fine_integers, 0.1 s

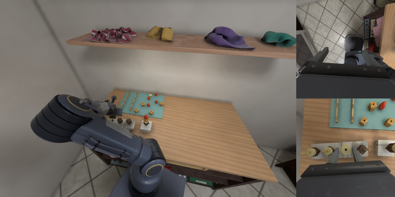R 423 -395 962, 18 -42 -89, -92 -39 0, 42. L 370 247 1284, 0 0 -100, 0 -100 0, 110. Base. Head -64 43. Camera 9 -73 1577, 32 -65 -69, -90 -44 0
42293,-39456,96223,23611,-15539,5609,4167,37045,24721,128443,31403,1,-34,11000,0,0,0,-11190,7564

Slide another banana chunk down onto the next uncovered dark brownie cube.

42324,-39644,96605,24436,-16095,4137,4167,37031,24659,128454,31403,1,-33,11000,22,6,0,-11187,7564
